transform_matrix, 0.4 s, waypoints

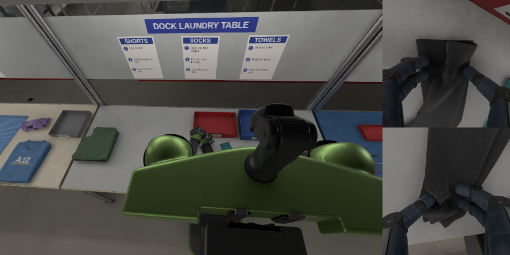R 263 132 24, 0 0 -100, -14 -99 0, 29, tips 0 -24 145, 12 21 147, -12 22 146. L 534 112 23, 0 0 -100, 34 -94 0, 51, tips 0 35 146, 12 -33 147, -12 -33 147. Base. Camera -109 122 1248, 55 8 -83, 8 -100 -5
right matrix: 0.990 -0.141 0.001 0.263 -0.141 -0.990 0.000 0.132 0.001 -0.001 -1.000 0.024; gripper: 0.029; thumb: 0.000 -0.024 0.145; index: 0.012 0.021 0.147; middle: -0.012 0.022 0.146
left matrix: 0.942 0.337 0.001 0.534 0.337 -0.942 -0.002 0.112 0.001 0.003 -1.000 0.023; gripper: 0.051; thumb: 0.000 0.035 0.146; index: 0.012 -0.033 0.147; middle: -0.012 -0.033 0.147
base: 0.000 0.000 0.000

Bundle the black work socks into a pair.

right matrix: 0.988 -0.157 -0.005 0.262 -0.157 -0.988 0.002 0.124 -0.005 -0.001 -1.000 0.077; gripper: 0.046; thumb: 0.000 -0.034 0.145; index: 0.012 0.034 0.147; middle: -0.012 0.033 0.147
left matrix: 0.942 0.337 0.002 0.536 0.337 -0.942 -0.002 0.123 0.001 0.003 -1.000 0.081; index: 0.012 -0.034 0.147
